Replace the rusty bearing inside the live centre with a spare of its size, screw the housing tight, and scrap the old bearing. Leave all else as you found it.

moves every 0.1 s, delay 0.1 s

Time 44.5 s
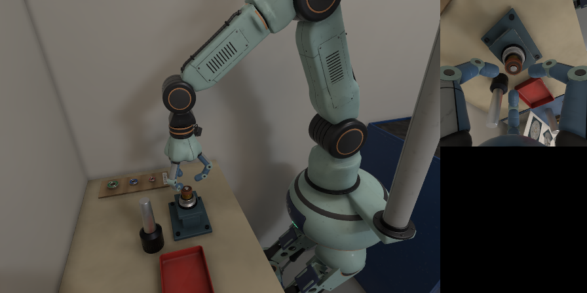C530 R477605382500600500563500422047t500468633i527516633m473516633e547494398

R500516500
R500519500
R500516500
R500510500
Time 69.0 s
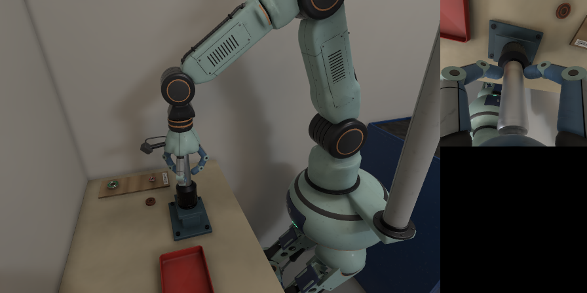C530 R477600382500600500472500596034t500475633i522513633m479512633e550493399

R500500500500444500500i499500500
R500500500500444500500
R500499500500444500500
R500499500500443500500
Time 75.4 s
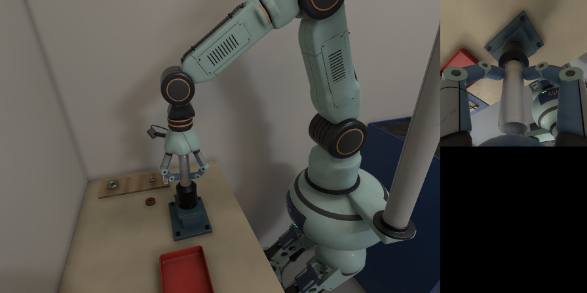C530 R477600382500600500569500573031t500476632i520511633m479511633e550493399

R500500500500445500500i501501500
R501500500500443500500
R500500500500443500500m500501500
R500500500500444500500
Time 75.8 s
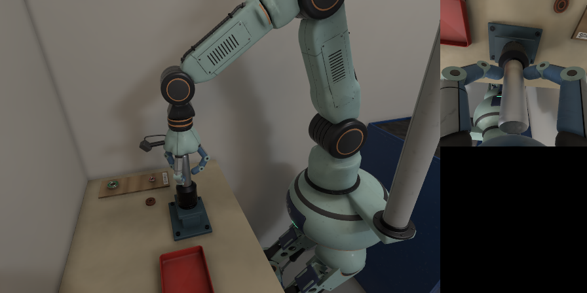C530 R477600382500600500492500600032t500476632i520512633m479512632e550493399

R500500500500444500500
R500500500500444500500
R500500500500444500500
R500500500500444500500
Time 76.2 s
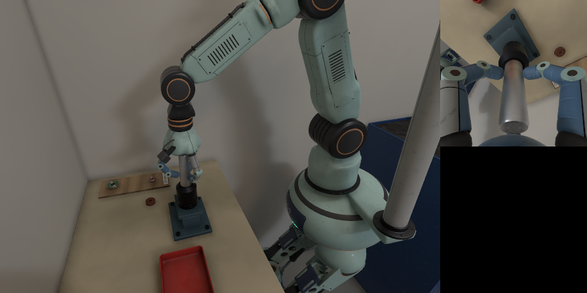C530 R477600382500600500415500552032t500476632i520512633m479512632e550493399

R500500500500444500500
R500500500500444500500
R500500500500444499500
R500500500500443499500
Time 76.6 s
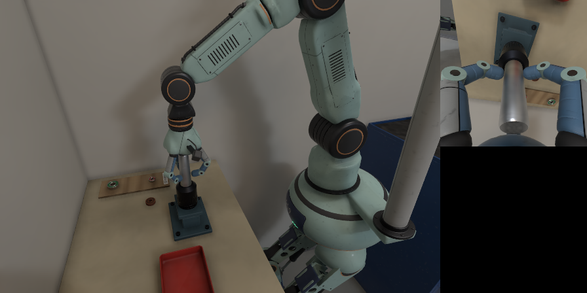C530 R477600382500600500404500471032t500476632i520512633m479512632e550493399

R500500500500444500500
R500500500500444500500
R500500500500444500500
R500500500500444500500
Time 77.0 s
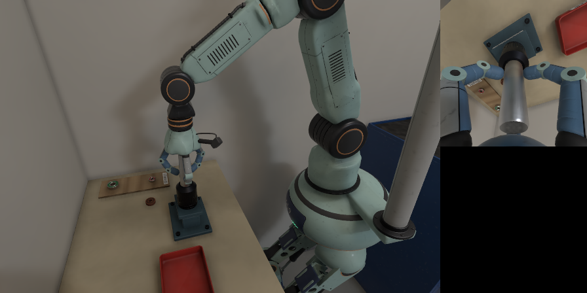C530 R477600382500600500448500414032t500476632i520512633m479512632e550493399

R500500500500443500500
R500500500500443500500
R500500500500444500500
R500500500500445500500
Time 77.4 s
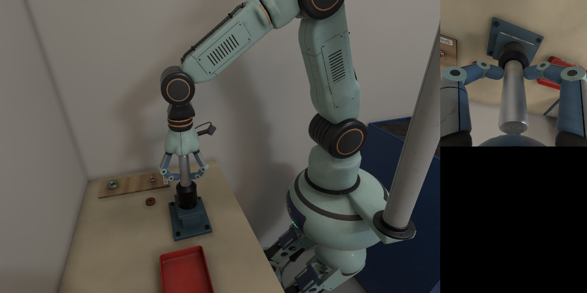C530 R477600382500600500530500405032t500476632i520512633m479512632e550493399

R500500500500453500500
R500500500500463500500
R500500500500479500500
hold
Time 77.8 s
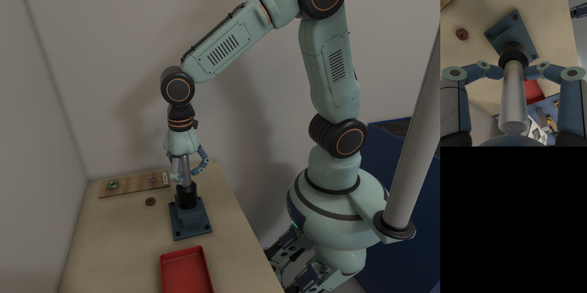C530 R477600382500600500575500434032t500476632i520512633m479512632e550493399

R500500500500499500500
hold
Rt500505500i495497499m504498500
R500500500500501500500
R500500500500503500500i496497500
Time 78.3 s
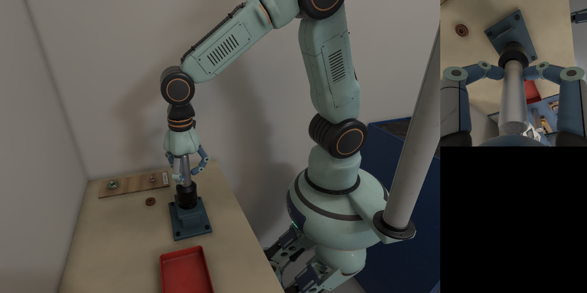C530 R477600382500600500576500435027t500479632i518511633m481511633e550493399

R500500500500505500500t500501499i497498498m502498498
R500500500500509500500t500506496i490494493m509494494
R500500500500520500500t500511493i484491488m515491489
R500500500500532500500t500511493i484491488m515491489
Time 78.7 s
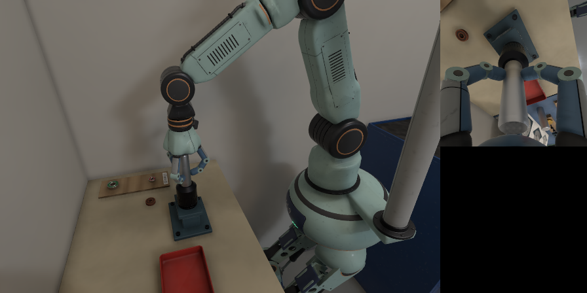C530 R477600382500600500558500419024t500480632i517509632m483511632e550493399

R500500500500545500500i484492489m514491490
R500500500500554500500t500509495i486493491m512492492
R500500500500558500500t500507496i488494493m510493494
R500500500500560500500t500508496i487494492m511493493
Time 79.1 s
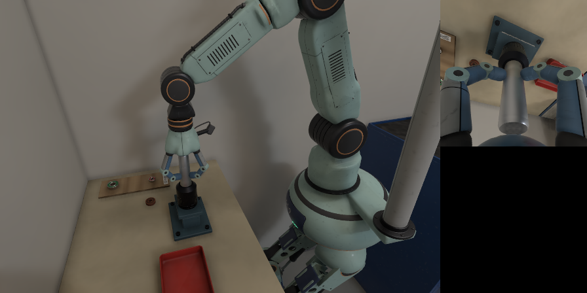C530 R477600382500600500494500400024t500480632i517510632m483511632e550493399

R500500500500560500500t500509495i486493491m512492492
R500500500500560500500t500508495m511492492
R500500500500560500500i487494491
R500500501500560500500
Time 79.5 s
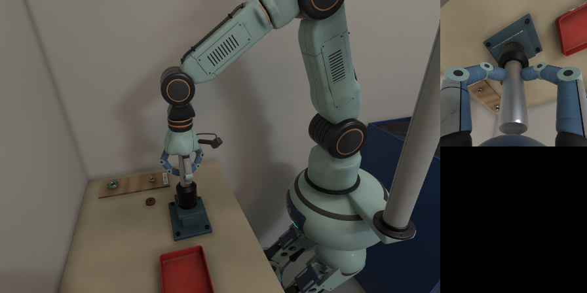C530 R477600382500600500418500443024t500480632i517510632m482511632e550493399

R500500501500559500500
R500500501500560500500
R500500501500560500500
R500500501500560500500
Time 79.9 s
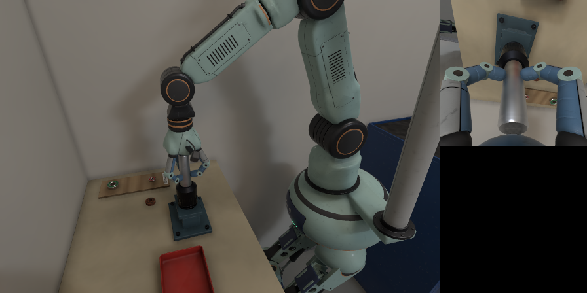C530 R477600382500600500404500528024t500480632i517510632m483511632e550493399

R500500501500560500500
R501500500500560500500
R501500500500560500500
R501500500500560500500
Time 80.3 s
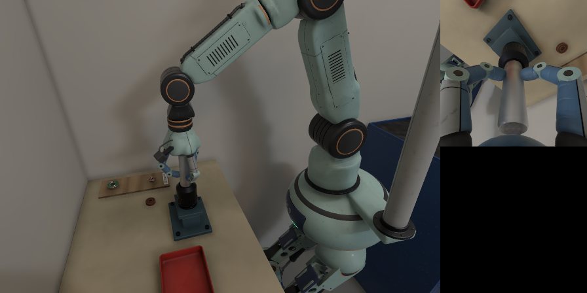C530 R477600382500600500462500592024t500480632i517510632m483511632e550493399

R501500500500560500500
R501500500500560500500
R501500500500559500500
R501500500501558500500
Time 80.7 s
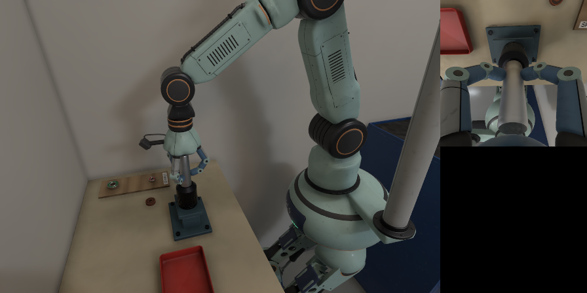C530 R477600382500600499548501588024t500480632i517510632m483511632e550493399

R500500500501551500500
R500500500500540500500i487495492m510492493
R500500500500524500500
Rt500507496i489496493m509493494
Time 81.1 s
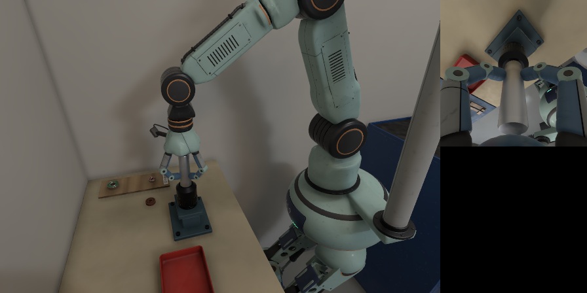C530 R477600383500600500589500546024t500480632i517510632m482510632e550493399

Rt500505497i491497495m507494496
hold
hold
Rt500506497i490496494m508494495
Rt500507496i489495493m509493494
Rt500506497i490496494m508494495
Rt500505497i491497495m507494495
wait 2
R500501499500498500500t500503499i495498498m504497498
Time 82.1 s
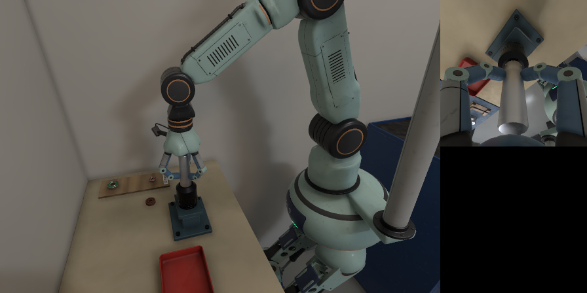C530 R477600383500600500589500545024t500479631i517510632m482510632e550493399

R500501499500495500500t500500501i500499500m501500500
R500500500500488500500t500498500i502501500m498501500
R500501500500479500500t500497500i502501500m498501500
R500501500500464500500
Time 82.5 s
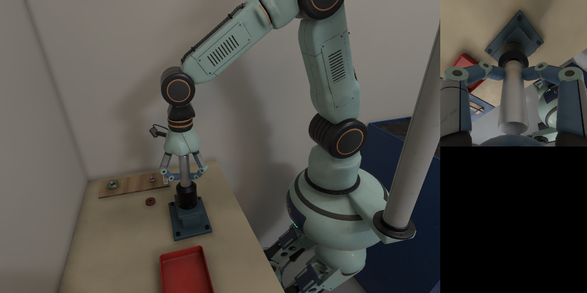C530 R477600382500600500579500561029t500477632i519511632m480511632e550493399

R500500500500451500500m499501500
R500500500500445500500
R500500500500444500500i501501500
R500500500500444499500i502501500
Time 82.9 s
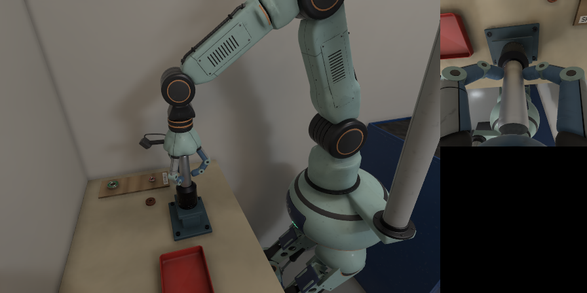C530 R477600382500600500514500599031t500476632i519512632m479512632e550493399

R500500500500443499500
R500500500500444500500
R500500500499444500500
R500500500499444500500
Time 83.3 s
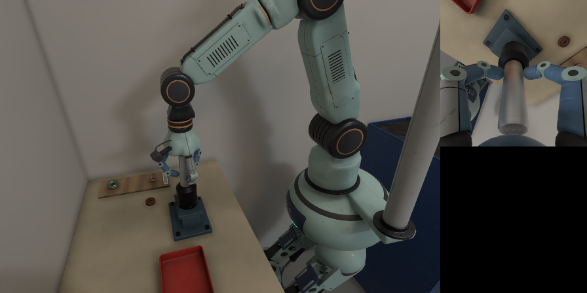C530 R477600382500600500435500576032t500476632i521512632m479512632e549493399

R500500500500444500500t500500501
R500500500500444500500
R500500500500443500500
R500500500500444500500m500501501
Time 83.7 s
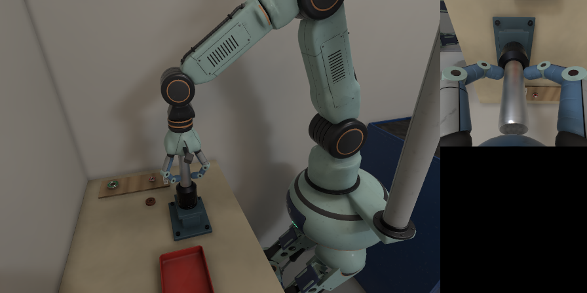C530 R477600382500600500400500502032t500476633i521512632m479512632e550493399

R500500500500444500500
R500500500500443500500
R500500500500443500500
R500500500500444500500
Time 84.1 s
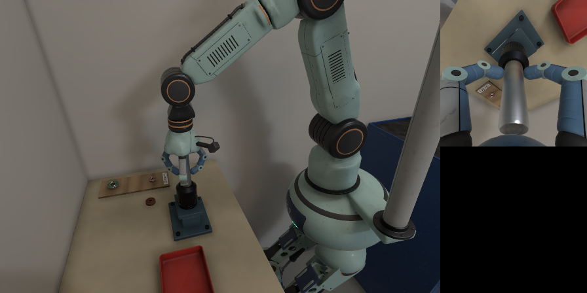C530 R477600382500600500432500427033t500476633i521512632m479513633e550493399

R500500500500444500500
R500500500500443500500
R500500500500444500500
R500500500500444500500
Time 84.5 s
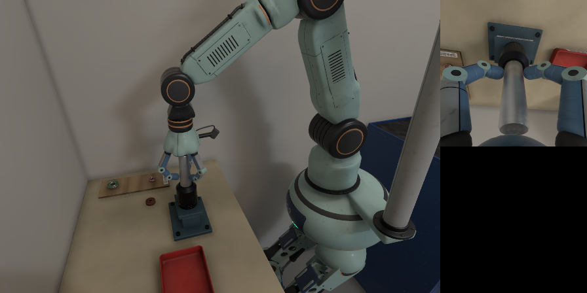C530 R477600382500600500510500400033t500476633i521512632m479513633e549493399

R500500500500446500500
R500500500500453500500
R500500500500463500500
R500500500500478500500
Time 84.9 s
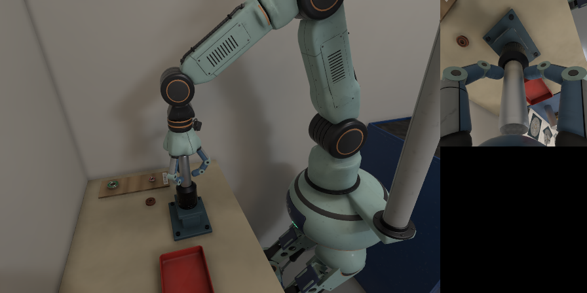C530 R477600382500600500571500430033t500476633i521512632m479513633e549493399

hold
hold
hold
R500500500500501500500t500505500i496497500m505497500
R500500500500503500500
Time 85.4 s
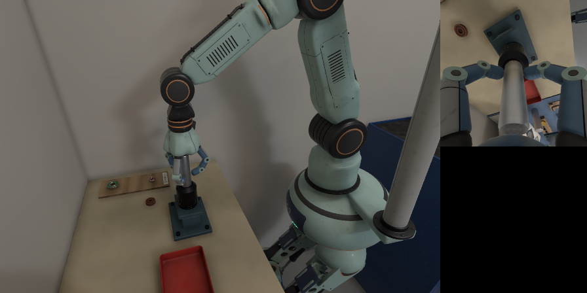C530 R477600382500600500576500435032t500476633i521512632m479513633e549493399

R500500500500506500500t500505500i496497500m505497500
R500500500500509500500t500501498i497499498m504497497
R500500500500519500500t500506495i490495493m510493492
R500500500500531500500t500508494i489494492m511492491
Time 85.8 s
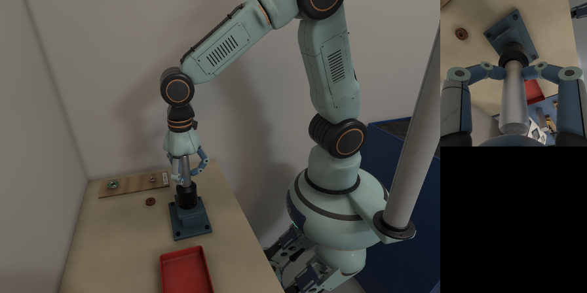C530 R477600382500600500568500427026t500479633i519510633m483511633e549493399

R500500500500545500500t500507496i490495494m509493493
R500499500500555500500i491496495
R500499500501559500500t500507496i489495494m510493493
R500499500501559500500t500508495i488495493m511492492
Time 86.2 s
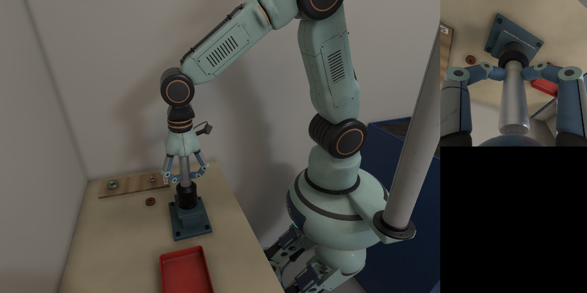C530 R477601382500600500504500400024t500480632i518509632m483511632e549493399

R500499500500560500500t500509495i487494492m512491491
R500499500500560501500
R500499500500560500500t500508495i488495493m511492492
R500499500500560500500
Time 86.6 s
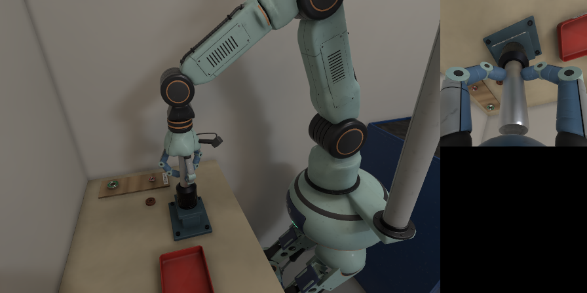C530 R477601382500600500425500434024t500480632i518509632m483511632e549493399

R500499500500560500500
R500499500500560500500
R500499500500561500500
R500499500500560500500
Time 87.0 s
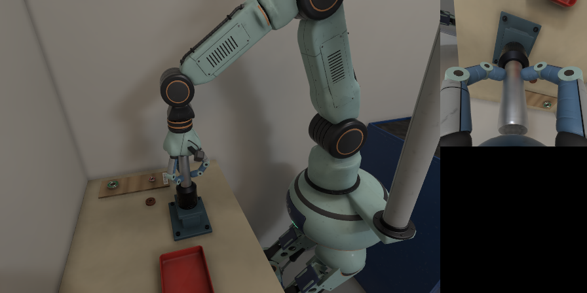C530 R477601382501600500404501528024t500480632i518509632m483510632e549493399

R500499500500560501500
R500499500500559500500
R500499500500559500500
R500499500501560500500
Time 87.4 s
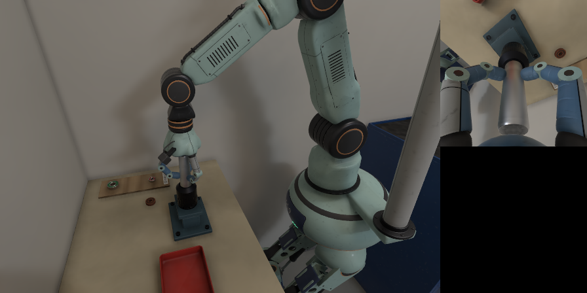C530 R477601382500600499452501588024t500480632i518510632m483510632e549493399

R500499500501560500500
R500499500500560500500i489495493m510492492
R500499500500560500500
R500499500500559500500
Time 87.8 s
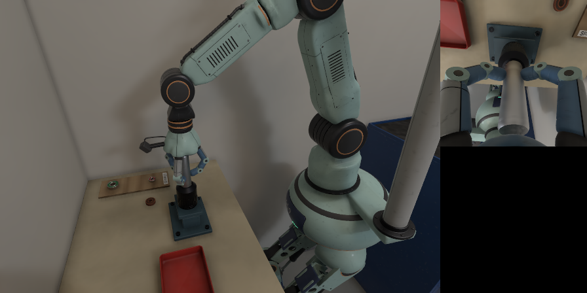C530 R477601382500600500538500593024t500480632i518510632m483510632e549493399

R500499500500551500500
R500499500500540500500
R500499500500523500500
Rt500506496i491496495m508493494
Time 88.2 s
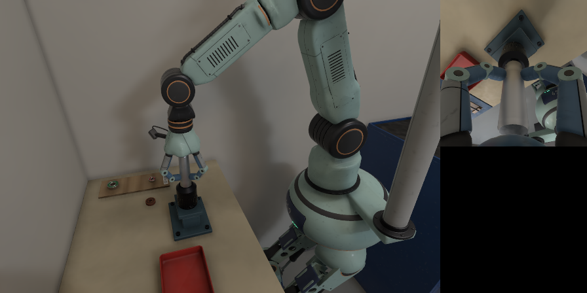C530 R477601382500600500588500548024t500480632i518510632m483510632e549493399

Rt500505497i493497496m507494495
hold
Rt500506496i491496495m508493494
Rt500505497i493497496m507494495
hold
R500498500t500506496i491496495m508493494
Rt500505497i492497496m507494495
hold
Rt500506497i491496495m508493494
Rt500507496i490495494m510492493
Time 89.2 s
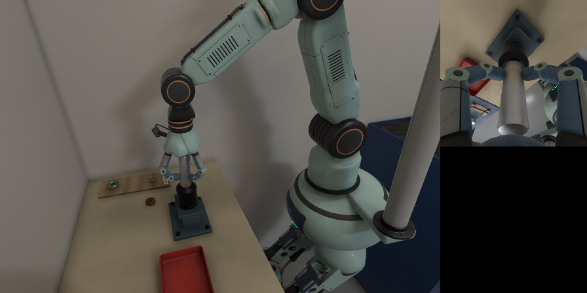C530 R477601382500600500589500546024t500479632i517510632m482510632e549493399

Rt500504498i495498497m505496497
R500499500500498500500t500500499i500500501m501500500
R500499500500492500500t500498500i502501500m498501500
R500499500500484500500t500497500i503501500m497501500
R500499500500471500500i502501499m498501499
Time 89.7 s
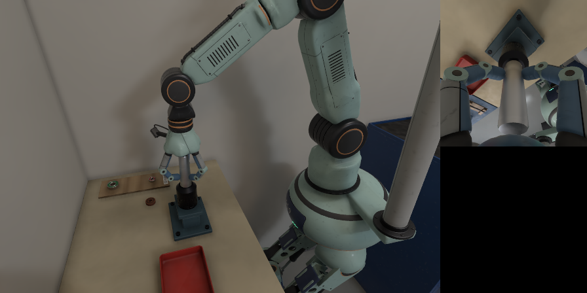C530 R477600382500600500583500556029t500477632i519511632m480511633e550493399

R500500500500456500500
R500500500500447500500
R500500500500444500500i501501500
R500500500500444500500
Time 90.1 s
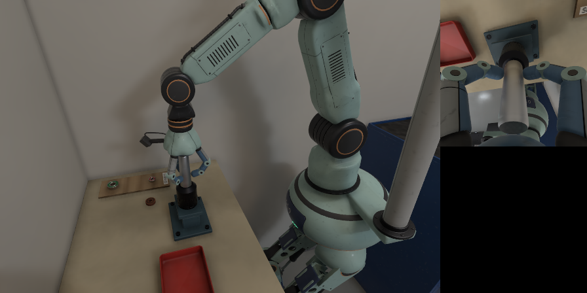C530 R477600382500600500523500597032t500476632i521512632m479512632e550493399

R500500500500444500500
R500500500500443500500
R500500500500444500500
R500500500500444500500
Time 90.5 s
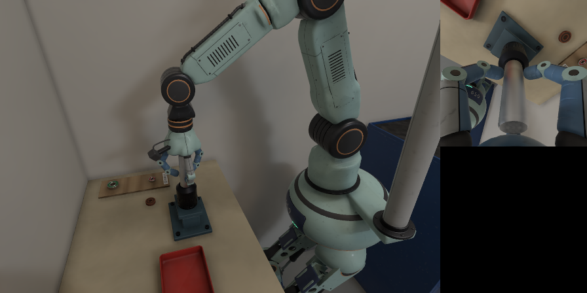C530 R477600382500600500443500582032t500476632i521512632m479512632e550493399

R500500500500444500500
R500500500500445500500
R500500500500444499500
R500500500500443499500
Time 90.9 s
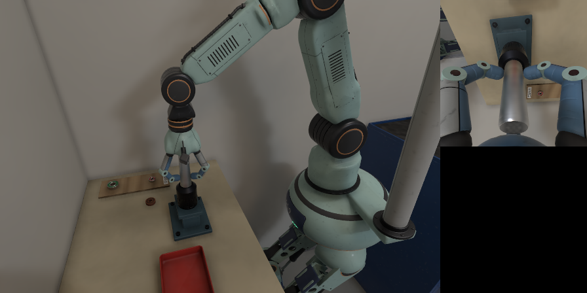C530 R477600382500600500401500513032t500476632i521512632m479512632e549493399

R500501500500443500500
R500500500500444500500
R500500500500444500500
R500500500500444500500
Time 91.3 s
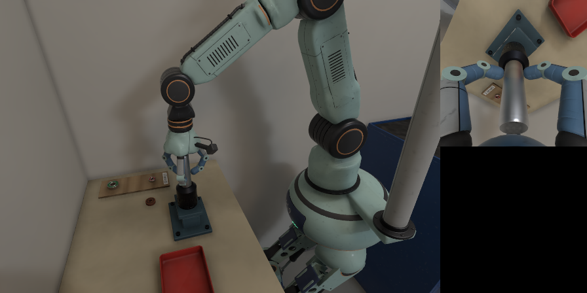C530 R477600382500600500425500434032t500476632i521512632m479512632e549493399

R500500500500444500500
R500500500500444500500
R500500500500444500500
R500500500500443500500
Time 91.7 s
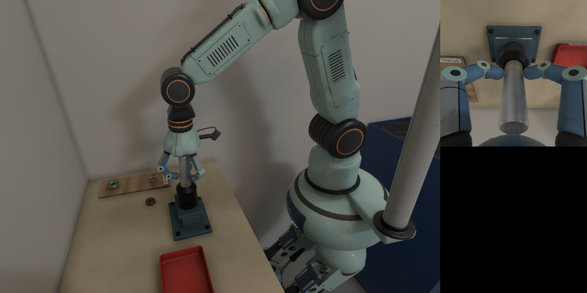C530 R477600382500600500499500400032t500476632i521512632m479512632e549493399

R500500500500444500500
R500500500500449500500
R500500500500457500500
R500500500500470500500
